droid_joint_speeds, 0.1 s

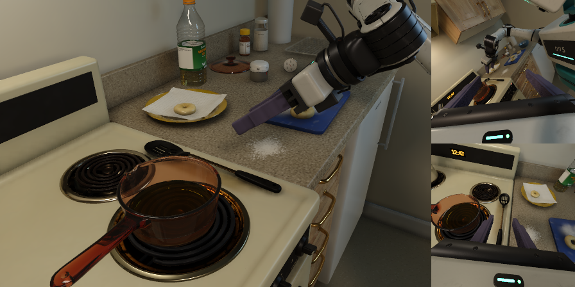R joints 137 39 -111 111 -102 102 103, 515 -291 137, 56 -52 -64, -68 -74 0, 54. L joints 50 33 1 115 -62 85 -42, 371 100 207, 1 -99 -14, -91 5 -41, 128. Torso joints 213. Camera 671 249 412, -15 -85 -50, -98 19 -3

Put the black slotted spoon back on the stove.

[0.03, -0.01, 0.01, 0.01, 0.04, 0.02, 0.01, 0.57, 0.01, 0.00, 0.00, 0.00, 0.01, 0.00, 0.01, 0.00, -0.004]
